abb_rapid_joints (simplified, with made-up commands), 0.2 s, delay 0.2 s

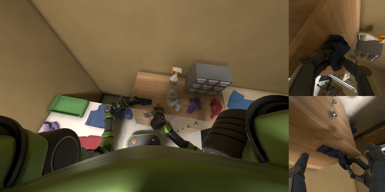R joints -43 -31 127 -47 -75 -68, 354 -88 238, 44 29 -85, -60 80 -3, 126, tips 0 -75 145, 12 74 146, -12 74 147. L joints 7 -10 82 105 -76 69, 463 47 205, 36 -79 -50, 21 -46 87, 1, tips 0 6 145, 12 -12 146, -12 -13 147. Torso joints 728. Base. Camera 95 -5 1015, 46 -4 -89, -8 -100 0
T_ROB_R: MoveAbsJ [-43.2,-31.3,126.8,-47.0,-74.7,-67.5], v10, fine, tool0;
T_ROB_R: g_MoveTo 126.1;
T_ROB_R: Set_thumb [0.0,-75.1,145.3];
T_ROB_R: Set_index [11.5,73.6,146.4];
T_ROB_R: Set_middle [-11.5,74.2,146.7];
T_ROB_L: MoveAbsJ [6.8,-9.9,82.4,105.3,-76.3,68.8], v10, fine, tool0;
T_ROB_L: g_MoveTo 1.4;
T_ROB_L: Set_thumb [0.0,6.0,144.8];
T_ROB_L: Set_index [11.5,-12.4,146.3];
T_ROB_L: Set_middle [-11.5,-12.6,146.7];
Set_torso [727.9];
Set_base [0.0,0.0,0.0];

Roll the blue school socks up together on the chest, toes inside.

T_ROB_R: Set_thumb [0.0,-75.3,145.6];
T_ROB_R: Set_index [11.5,73.5,146.8];
T_ROB_R: Set_middle [-11.5,73.4,146.9];
T_ROB_L: MoveAbsJ [7.5,-10.0,82.7,103.9,-76.5,69.6], v30, fine, tool0;
T_ROB_L: g_MoveTo 0.0;
T_ROB_L: Set_thumb [0.0,-14.3,133.0];
T_ROB_L: Set_index [11.5,4.1,139.2];
T_ROB_L: Set_middle [-11.5,5.1,139.3];
